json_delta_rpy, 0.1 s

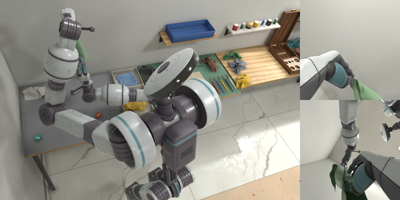R 712 114 442, 73 -15 67, -65 13 75, 29, tips 21 34 153, 30 83 154, 6 82 154. L 740 119 660, 48 -12 -87, -85 20 -49, 0, tips 20 -49 154, 30 -64 155, 4 -58 153. Base. Camera -381 511 1531, 45 -42 -78, -58 -81 10

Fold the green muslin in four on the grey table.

{"right": {"position": {"x": 0.9, "y": 0.1, "z": -0.6}, "grip": 0.17, "middle": {"middle_x": 0.0, "middle_y": -1.1, "middle_z": 0.0}}}
